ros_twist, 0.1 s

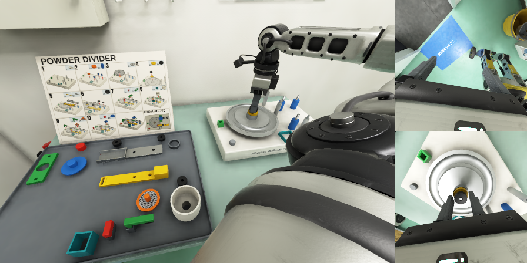R 268 -540 123, -1 0 -100, 35 -94 0, 36. L 215 440 197, 0 0 -100, 0 -100 0, 110. Base. Head -47 42. Camera 97 -61 422, 51 -55 -67, -73 -68 0

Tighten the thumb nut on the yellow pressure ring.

right_twist: {linear: {x: 0.000, y: 0.000, z: 0.000}, angular: {x: 0.00, y: 0.00, z: 1.92}}
right_gripper: {position: 0.036}
left_twist: {linear: {x: 0.000, y: 0.000, z: 0.000}, angular: {x: 0.00, y: 0.00, z: 0.00}}
left_gripper: {position: 0.110}
cmd_vel: {linear: {x: 0.000, y: 0.000}, angular: {z: 0.00}}
head: {pan: 0.00, tilt: 0.00}
